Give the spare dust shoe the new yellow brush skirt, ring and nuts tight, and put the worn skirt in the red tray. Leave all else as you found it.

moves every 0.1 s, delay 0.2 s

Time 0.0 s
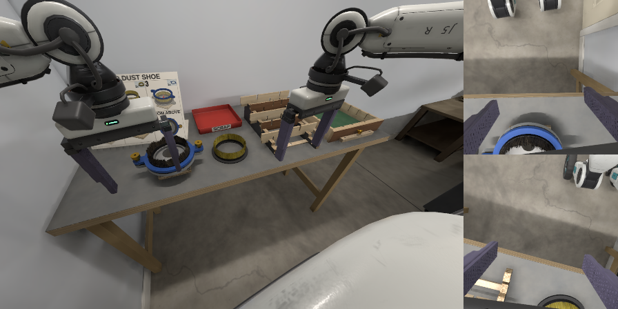C542 R548573334500600500411500455128e611502294 L451571308500600500410500455128e400514254 E473542

hold
B500500497
B500500489
B500500478
R501500500 B500500466
L501500500 B500500456
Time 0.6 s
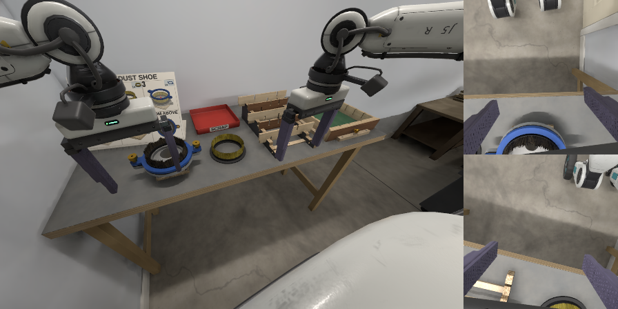C542 R548573334500600500411500455128e610502295 L451571308500600500410500455128e399514253 E473542

B500500448
R501500500 L501500501 B500500440
B500500434
B500500429
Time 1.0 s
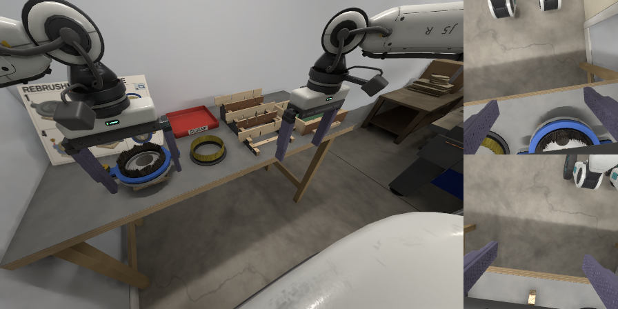C542 R548573334500600500411500455128e612502294 L451571308500600500410500455128e400514254 E473542

R501500499 B500500425
B500500423
B500500424
B500500426
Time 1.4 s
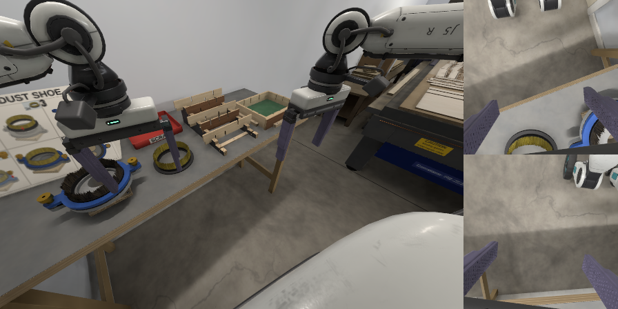C542 R548573334500600500411500455128e612503293 L451571308500600500410500455128e400514255 E473542

B500500428
B500500433
B500500440
R499500500 B500500448
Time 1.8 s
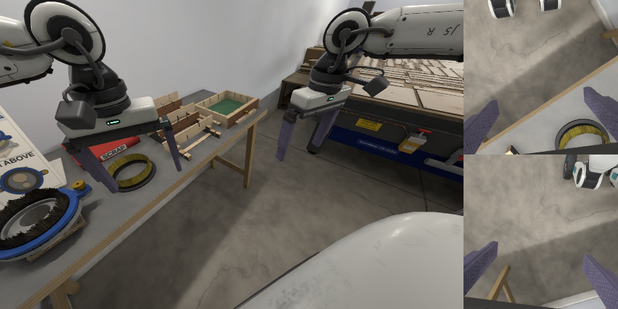C542 R548573334500600500411500455128e610503296 L451571308500600500410500455128e399514252 E473542

B500500456
B500500466
B500500477
R499500500 L499500499 B500500488
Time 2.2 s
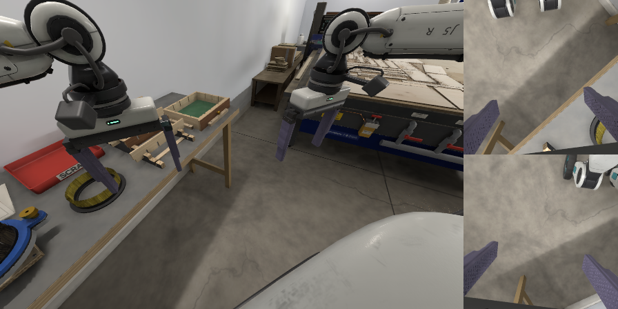C542 R548573334500600500411500455128e612503294 L451571308500600500410500455128e400514255 E473542

R498500501 B503500497
B510500500
R499500501 B521500500
B532500500
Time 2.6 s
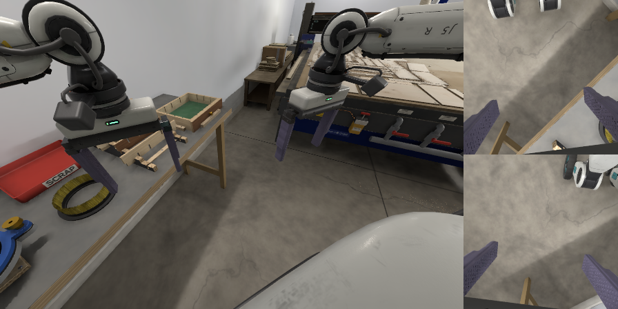C542 R548573334500600500411500455128e611502294 L451571308500600500410500455128e399514255 E473542

B542500500
B550500500
B557500500
B561500499
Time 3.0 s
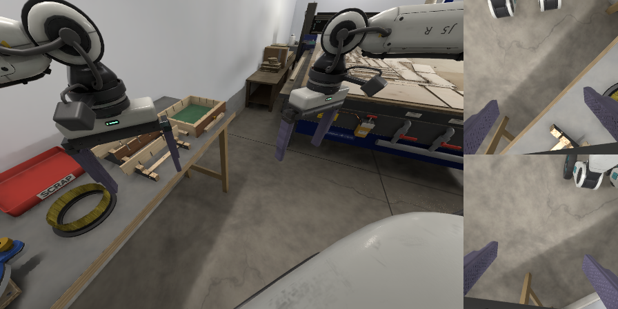C542 R548573334500600500411500455128e612502291 L451571308500600500410500455128e401514252 E473542

B564500499
B565500500
B564500500
B561500500
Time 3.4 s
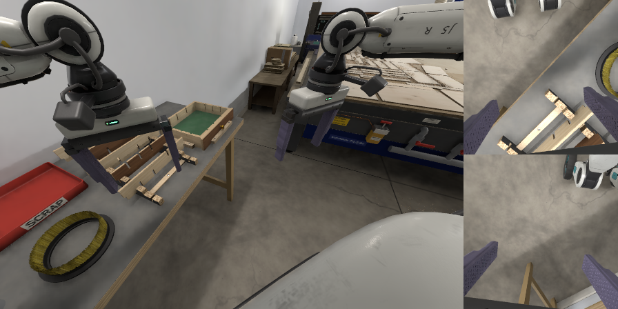C542 R548573334500600500411500455128e611502294 L451571308500600500410500455128e400514254 E473542

B556500500
B550500500
B541500500
B532500500
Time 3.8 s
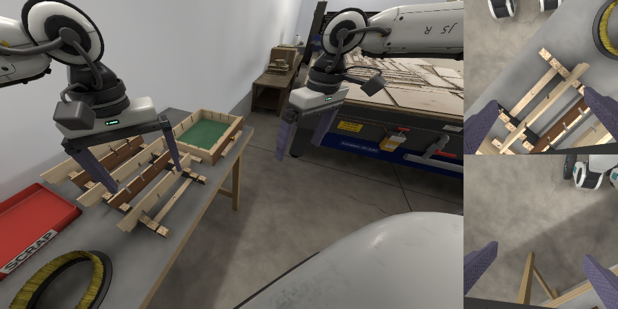C543 R548573334500600500411500455128e612502292 L451571308500600500410500455128e401514252 E473543

B522500500
B511500500
L500499499 B502500502
B499500510
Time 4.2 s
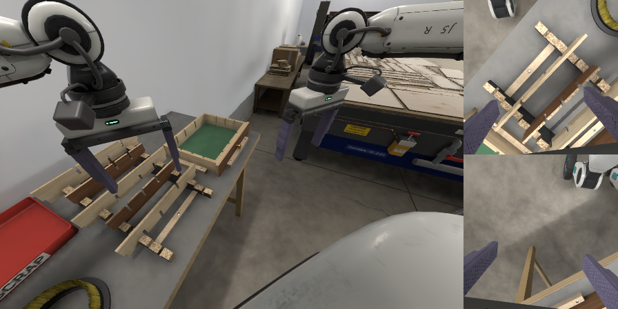C543 R548573334500600500411500455128e611502293 L451571308500600500410500455128e400514254 E473543

B499500520
B500500530
L499501500 B501500539
R499500500 L499500499 B501500548
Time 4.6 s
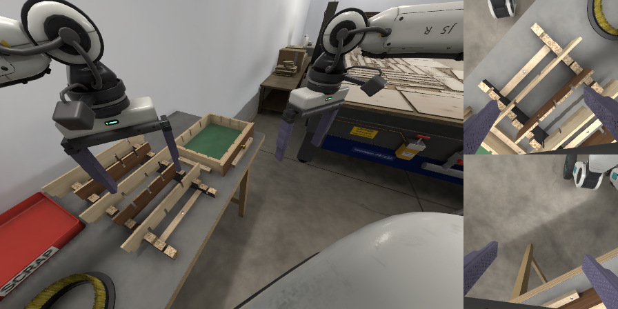C542 R548573334500600500411500455128e611502294 L451571308500600500410500455128e400514254 E473542

B501500556
B500500562
B500500568
B500500573
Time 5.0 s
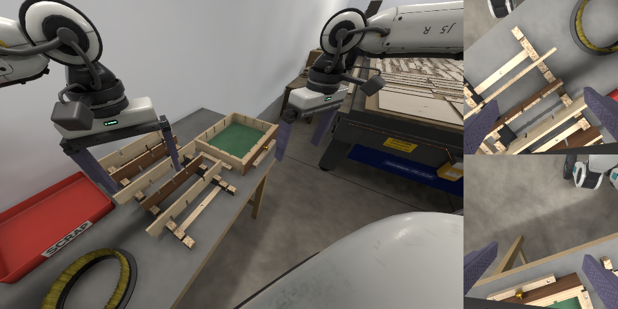C543 R548573334500600500411500455128e613502291 L451571308500600500411500455128e400514257 E473542

R499500500 B500500576
B500500577
B500500578
B500500578
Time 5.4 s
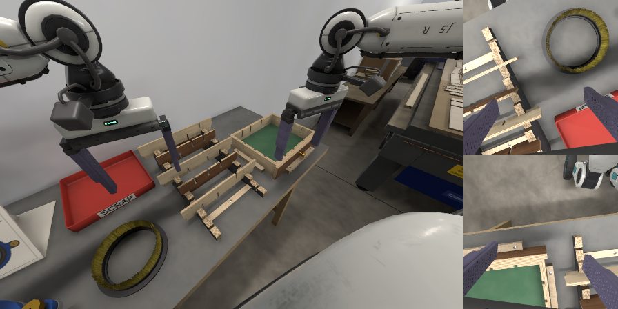C542 R547573334500600500411500455128e611502294 L451571308500600500410500455128e399514254 E473542

B500500576
B500500572
B500500568
B500500562
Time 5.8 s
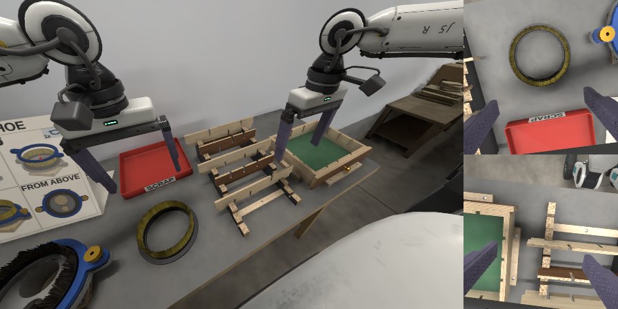C542 R547573334500600500411500455128e611501294 L451571308500600500410500455128e399514254 E473542

B500500556
R501500500 B500500548
B500500540
B500500530
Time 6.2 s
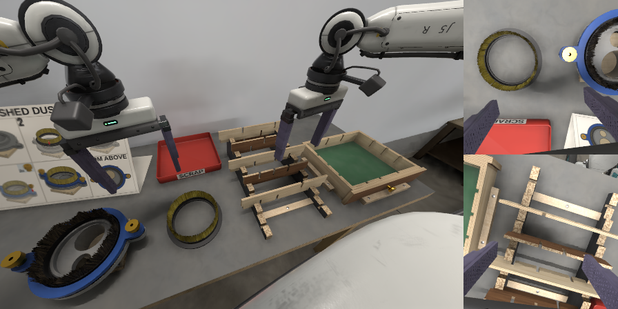C542 R547573334500600500411500455128e611502294 L451571308500600500410500455128e399514254 E473542

B500500521
R501500500 L501500500 B500500511
L501500501
hold
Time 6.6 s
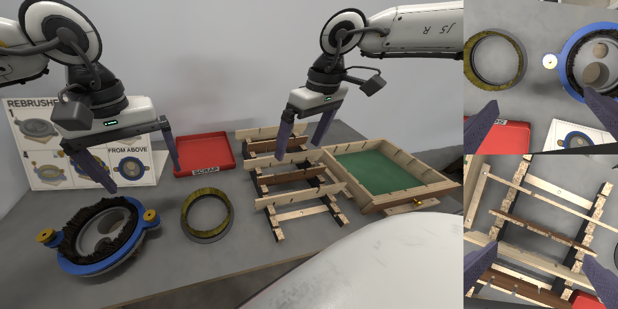C542 R548573334500600500411500455128e611502294 L451571308500600500410500455128e399514254 E473542

hold
hold
E502500
E519504
E548510
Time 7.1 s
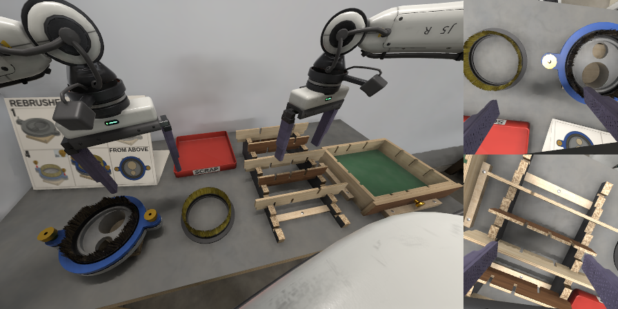C542 R548573334500600500410500455128e611502294 L451571308500600500410500456128e400514254 E473542

E579517
E598521
E598521
E577516
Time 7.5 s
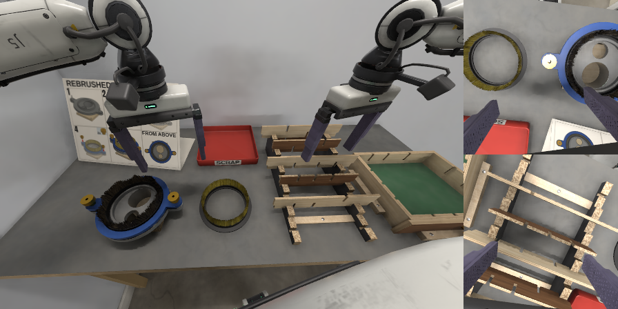C547 R580572313500600500401500488128e626501254 L480570321500600500401500488128e414513287 E493547

E546509
hold
hold
hold
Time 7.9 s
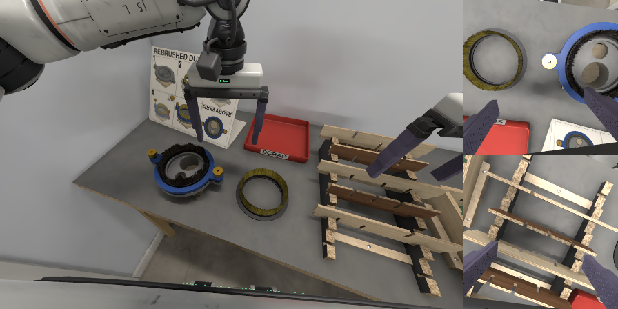C549 R595571295500600500400500509128e628500228 L499569324500600500400500509128e427512304 E505549

hold
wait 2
R500500500500520500460 L483503503500494500460
R500500500500541500460 L464506506500487500460
R499499500500548500460 L453508508500484500460
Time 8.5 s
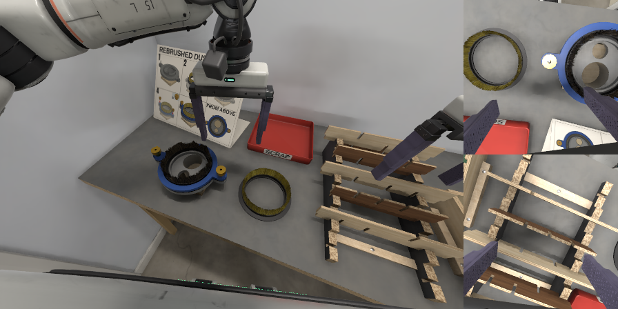C549 R596571295500600500401500513128e628499227 L499569324500600500400500508128e425512304 E505549

R500500500500548500500 L451509508500482500460
R500500500500547500500 L450509508500481500460
R500500500500547500460 L450508509499482500460
R500500500500548500460 L449508509499482500460e465505481
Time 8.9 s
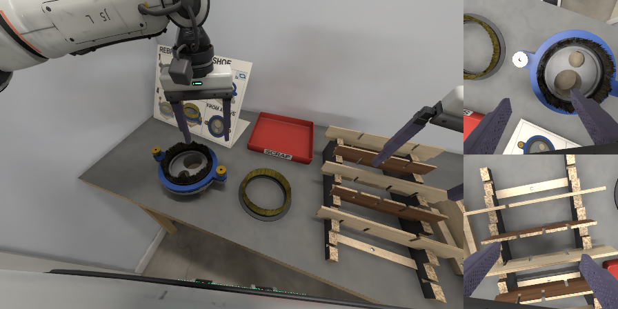C549 R596571295500600500442500581088e625494226 L475573328501600501402501478079e406516299 E505549

R500500500500548500460 L450509509500482501480
R500500500500547500460 L457507508500484501500
R500500500500547500469 L466506506500488501500
R500500500500548500500e484481499 L481503503500493501500
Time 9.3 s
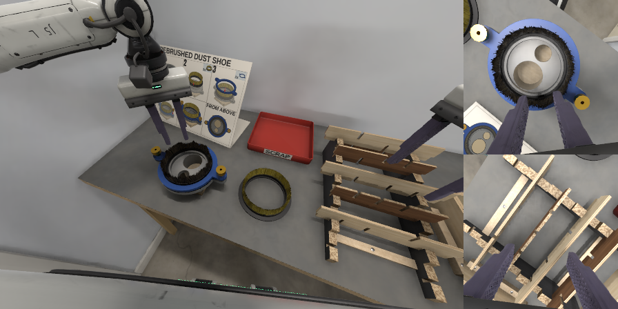C549 R596571295500600500502500600058e621487226 L456576331501600500410501456038e392519291 E505549

R500500500500548500500e491488499 L494501501
R501500500501548500500e500499499
R501500500500548500500e500500499
R500500500500547500500e499500500
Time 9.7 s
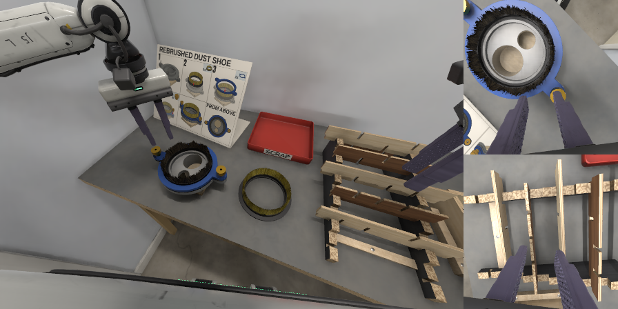C549 R596571295500600500575500566038e617483226 L449578332500600500415500448038e389520289 E505549

R499500500500544500500e501501500
R500500500500527500500
R501500500500509500500
hold
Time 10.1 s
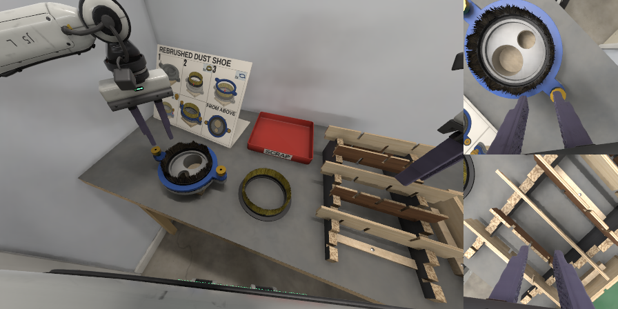C549 R596571295500600500599500512038e617483226 L449578333500600500415500448038e389520289 E505549

hold
R500500500500500500500
R500501498500501500500e503503499
R499503496499502501500e505506498
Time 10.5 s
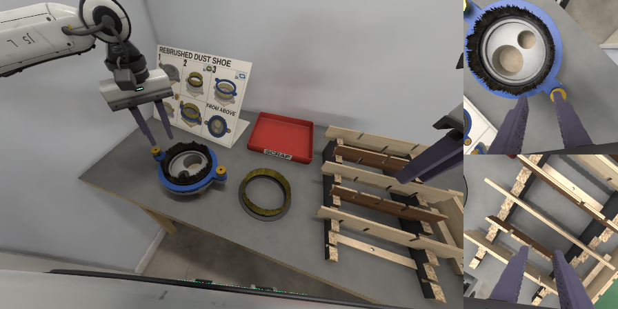C549 R596571295500600500599500511038e617482226 L449578332500600500414500448038e389520289 E505549

R499504493498504503500e506507498
R499506489496505504500e508509496
R498508486495507505500e510512495
R497510484495508507500e512515494
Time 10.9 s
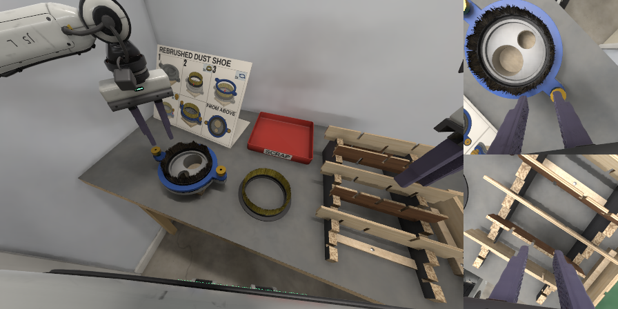C549 R595573291495600496600505504038e619485224 L449578332500600500414500448038e389520289 E505549

R495511482494509508500e513518492
R493511479492510508500e514522493
R491512478491511509500e515525493
R489512478490512511500e516528492
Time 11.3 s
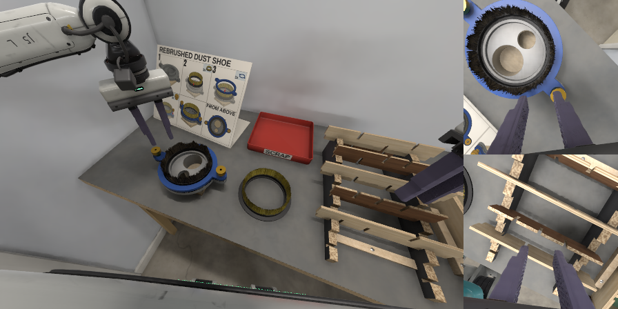C549 R593578282482598488598517488038e625494221 L449577332500600500414500448038e389520289 E505549

R486512478489513511500e516532493
R483511480488513512500e515535493
R480510481488512513500e513539496
R478509484487512513500e512543497
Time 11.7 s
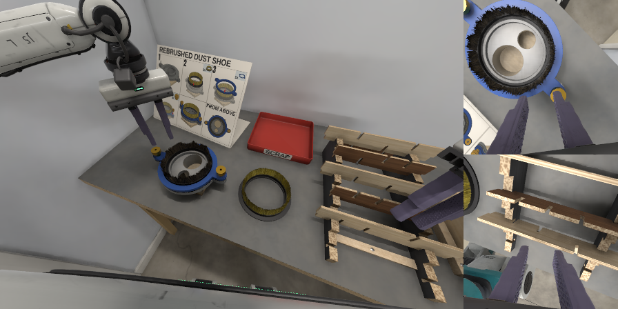C549 R587582274464591479590529468038e632508217 L449578333500600500414500448038e389520289 E505549

R476507486486512513500e510547499
R473505489485511513500e507548503
R470503492484509513500
R468502495483506512500e501553514
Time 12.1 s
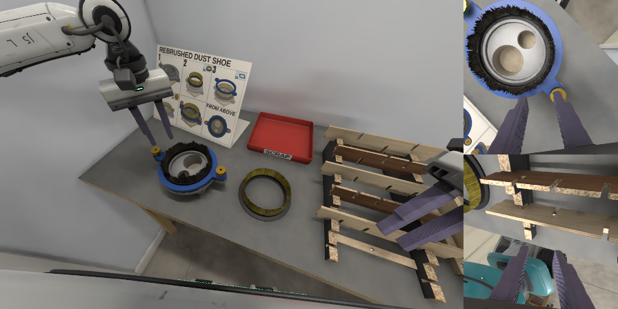C549 R576585268442576470576537446038e637528217 L449578333500600500414500448038e389520289 E505549

R467501498484504511500
R465499504487501510500e493547525
R463499509490498508500e488545533
R462498516494496505500e485539538
